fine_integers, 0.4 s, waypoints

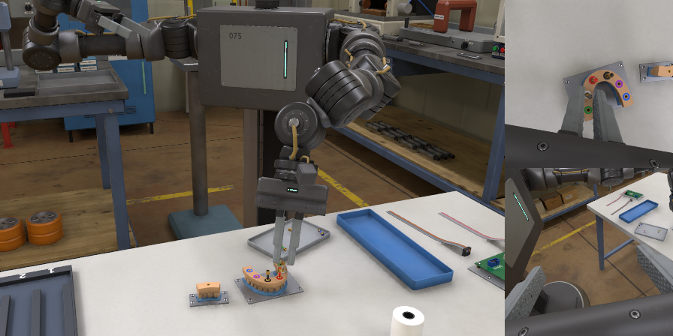R 378 -226 340, -8 90 -42, 99 13 10, 110. L 779 229 52, 41 -1 -91, 13 -99 7, 12. Camera 1464 377 480, -89 -26 -37, -28 96 0
37846,-22643,33966,-13658,-16679,-9893,11000,77926,22892,5230,30202,2239,6463,1166

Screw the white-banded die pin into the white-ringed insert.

37844,-22641,33963,-13654,-16678,-9892,11000,77900,22849,5200,24615,14674,5172,866
